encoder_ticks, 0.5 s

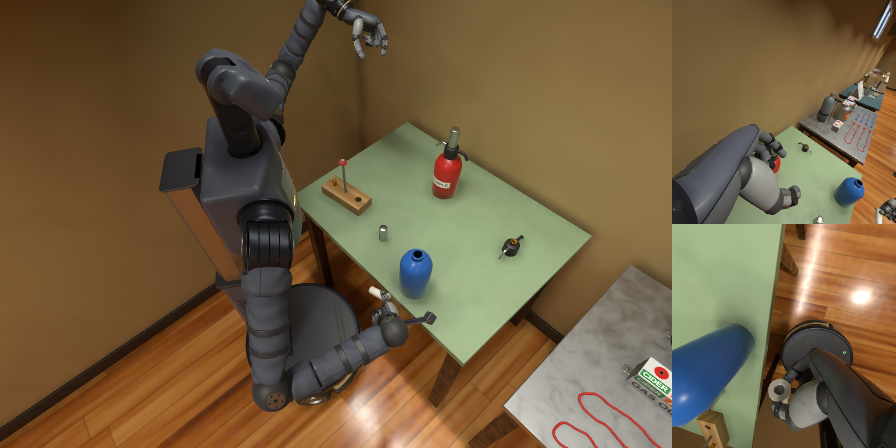R joints -17 41 -3 115 74 -79 101, 331 -192 873, -3 97 -25, 6 -25 -97, 9, tips 15 30 124, 15 64 125, 7 45 62, -10 43 56, -22 42 51. L joints 35 73 18 107 109 -91 45, 420 353 1340, 0 -71 -70, -100 0 -1, 29, tips 15 -16 124, 15 -76 126, 7 -44 74, -10 -40 66, -21 -39 59. Torso joints 778. Base. Camera 205 -698 1933, 2 61 -79, 98 -15 -9
1856,2510,2018,3357,2895,1149,3195,9,15,30,124,15,64,125,7,45,62,-10,43,56,-22,42,51,2441,2874,2248,3263,3285,1012,2563,29,15,-16,124,15,-76,126,7,-44,74,-10,-40,66,-21,-39,59,778,0,0,2048

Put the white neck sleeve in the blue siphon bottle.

1905,2549,2010,3414,2902,1147,3043,0,16,40,121,17,53,122,7,45,62,-10,43,56,-21,41,51,2441,2874,2248,3264,3285,1012,2563,28,15,-17,124,15,-77,125,7,-44,74,-10,-40,66,-20,-39,59,778,0,0,2048
